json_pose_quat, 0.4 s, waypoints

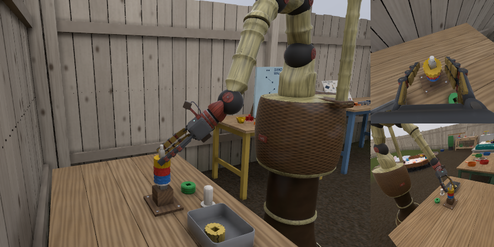R 722 183 176, 74 -23 -64, -30 -95 0, 74. Camera 937 979 474, -33 -92 -22, -94 34 0
{"arm": {"position": [0.722, 0.183, 0.176], "rotation": [0.063, 0.895, -0.136, 0.420], "gripper": 0.074}}

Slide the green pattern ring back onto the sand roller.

{"arm": {"position": [0.675, 0.185, 0.186], "rotation": [0.062, 0.895, -0.134, 0.421], "gripper": 0.084}}
